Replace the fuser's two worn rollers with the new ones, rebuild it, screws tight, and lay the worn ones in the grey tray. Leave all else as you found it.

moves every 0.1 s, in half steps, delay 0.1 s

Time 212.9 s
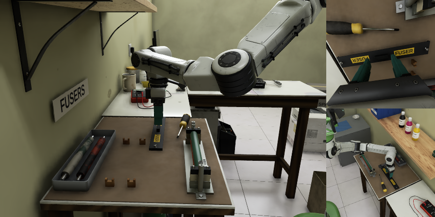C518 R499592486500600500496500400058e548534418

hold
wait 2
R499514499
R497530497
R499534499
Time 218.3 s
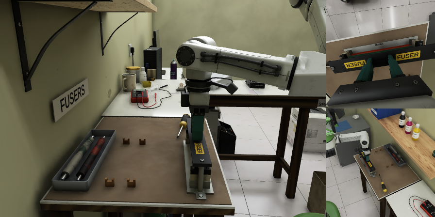C518 R527580425500600501496501400043e597527381

R504500504
R501500504
R498500504
R496498504
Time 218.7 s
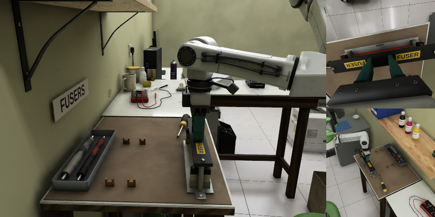C518 R528580426500600501496501400043e597527381

R497498500
R499498496
hold
R500500500
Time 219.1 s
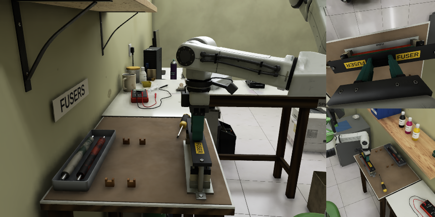C518 R527580426500600501496501400043e597527381

hold
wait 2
R500502500
R500504500
R500506500
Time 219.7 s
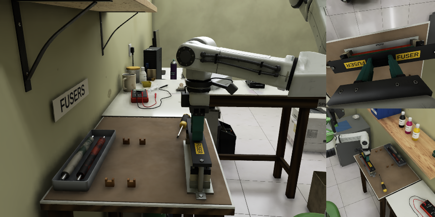C518 R527581426500600501496501400043e597527381

R500506500
R501504499
hold
hold
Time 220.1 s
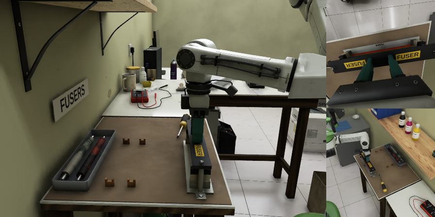C518 R527582426500600501496501400043e597528381

hold
R500500500500500500511
hold
hold
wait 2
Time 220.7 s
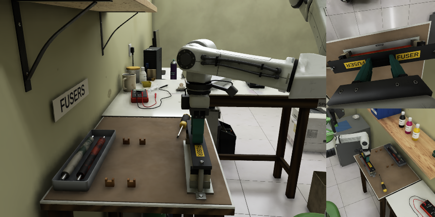C518 R527582426500600501496501400053e597528381

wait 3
R500498500
R500496500
R500492500
R500488500
R500480500
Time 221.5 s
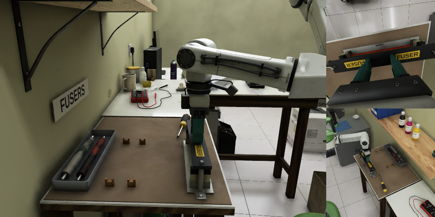C518 R527581426500600501496501400054e597527381

R501470501
R501472516499508499494
R501486537497524497500
R502500561496538493500e440486506
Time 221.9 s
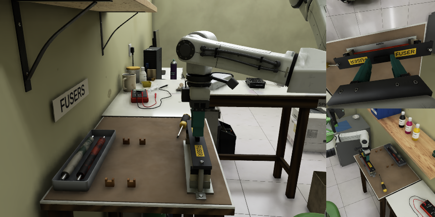C518 R527576427500600500494500400054e595525380

R501504578495550491500e417480514
R501506589493556490500e396462517
R502506593493560490500e389462527
R502506593493560490500e391478544
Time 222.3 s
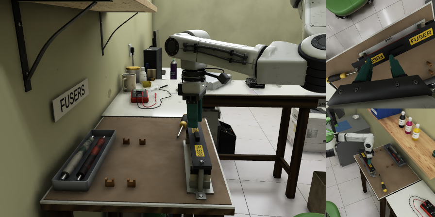C518 R527577442505600495462498408048e579521383

R501506595493560490500e396492558
R500506598493560490500e390478569
R500506600492560491500e384464580
R500504600490558493500e393472593
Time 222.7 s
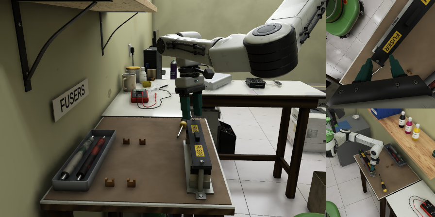C518 R528578462509599487426498433048e556516394

R499504602492558494500e408488604
R497506603490558495500e419492613
R497506603489556497500e427492622
R497506603490554498500e440492624
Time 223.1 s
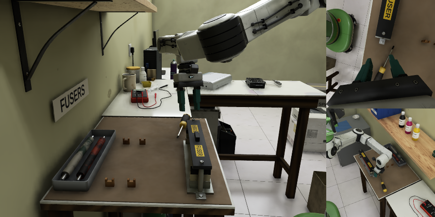C518 R527580483506597476405498470048e535512416

R496506602490554498500e451490624
R495508595490550498500
R497512582492542500500
R499520558494530500500
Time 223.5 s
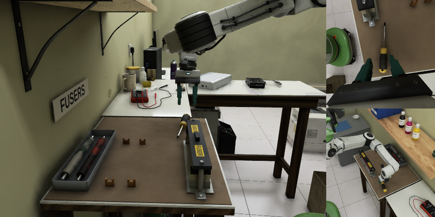C518 R527581504497595468400499508048e525510442

R499526531497516500500
R500524511500506500500
R500512503
hold
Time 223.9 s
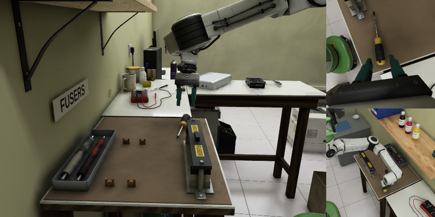C518 R526586512492594466403500523048e524512452

hold
hold
R501510499496502501497
R502522496489502502500
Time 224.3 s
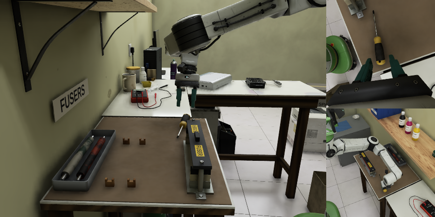C518 R526586512492594466403500523048e524512452

R503536494483502505500
R503540494479502506500
R503540494483502505500
R502534496489502502500
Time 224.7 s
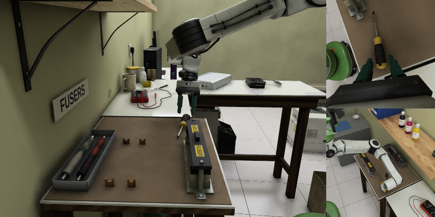C518 R527594512488588454403500525045e524515459

R500530492e504510513
R499526493499500501460
R499514496500500500460
R500506500500500500464
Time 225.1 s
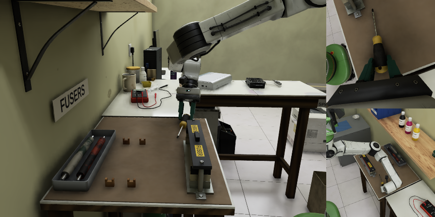C518 R527600510487586451403500525034e525517463

hold
R500500500
R500486500506500497500
R501468499513500496500
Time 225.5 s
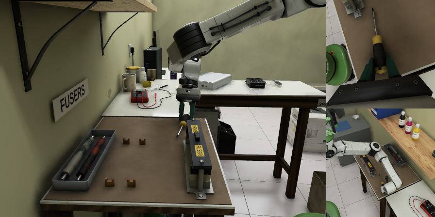C518 R527600510487586451403500525033e526517463

R503446497524500494500
R506430497536500491500
R504418496549498488500e506470377
R506412492557496485500e522478359
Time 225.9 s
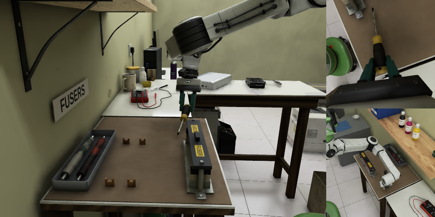C518 R527588510492595471403500525033e524513450

R506414483560494485500
R507420478560494485500
R505426470561492487500
R503434462560492488500
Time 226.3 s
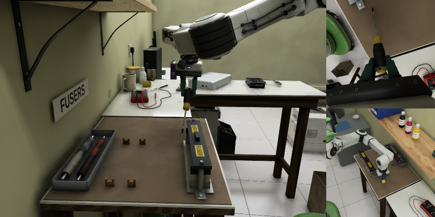C518 R529571506502599513402499521033e533512420

R502444452560490488500
R502452449561488490500
R501464448560486491500
R501478448557488494500e657574461
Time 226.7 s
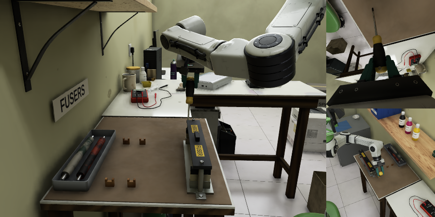C518 R529559496507583555401499513033e560523394

R498488453553490495500e636568488
R497494462543492496500
R500500473530494497500
R499502482520496498500
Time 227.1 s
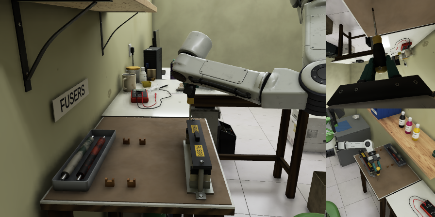C518 R529557487504559581400500506033e589537390

R500508492510498499500
R502512496504500499500
R501512499
R500512500
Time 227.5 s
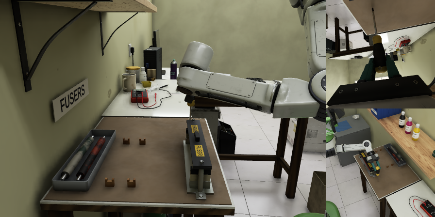C518 R529559485504553585400500504033e595542393

hold
hold
hold
R501508501490500501506
R501506501482500501500
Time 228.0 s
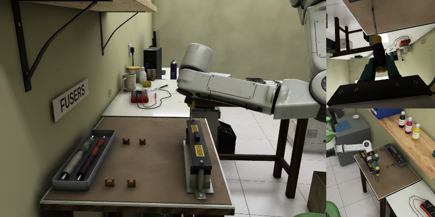C518 R529559485504552585400500505033e596542393

R500508500473500500500
R499508499467500500500
R500508497465500500500
R500510497462500500500e436442478
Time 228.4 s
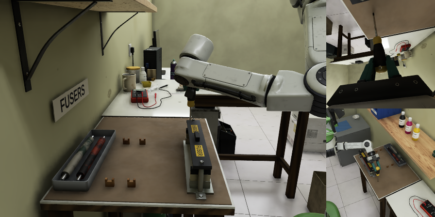C518 R529559486503564577400500504032e590537390

R502510496460500501500e429438482
R502510496459500500500e420436493
R500510497459500500500e416438501
R500510497457500501500
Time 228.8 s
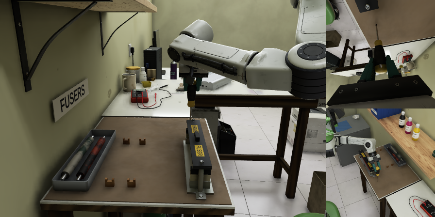C518 R529560485502581558400500504032e577525386

R500510497457500501500
R500510497457500501500
R500508497460500501500
R500508497463500501500
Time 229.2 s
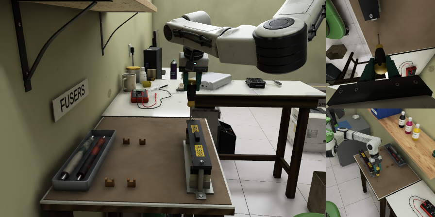C518 R529561485501594534400500504032e560513389

R500508497466500502500
R499508496469500502500
R499508496472500502500
R500508497476500500500
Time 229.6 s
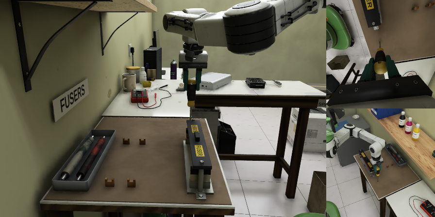C518 R529561484500599511400500504032e547505397

R500506497484500501500
hold
hold
R499506499
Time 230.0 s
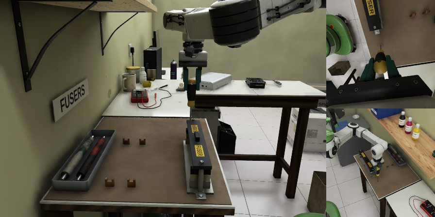C518 R529561484500600501400500504032e541502402

hold
R499500499497492500490
R499488499497478500500
R500468500499460501500
R501446501500440500500e494482500
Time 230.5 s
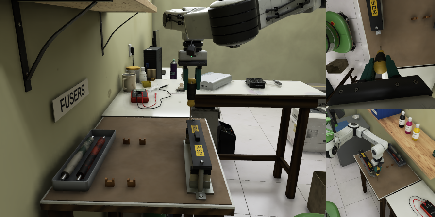C518 R529559484500600500400500494031e541502402

R500434500500424500500e493480501
R500430500500410500500e490474504
R500432500500402500500e487448501
R499434499500400500500e489438497
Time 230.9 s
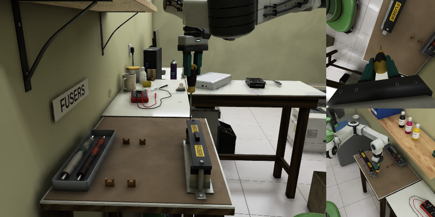C518 R529546484500600500420500440031e540499403

R501442486500400500500
R501456466500398500500
R501472439500400500500
R500488415500404500500e568496429
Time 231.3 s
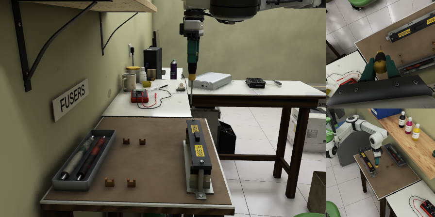C518 R529535479500600500480500402031e540490400

R501498407500412500500
R500502418500424500500
R501510442500440500500
R501516469500456500500
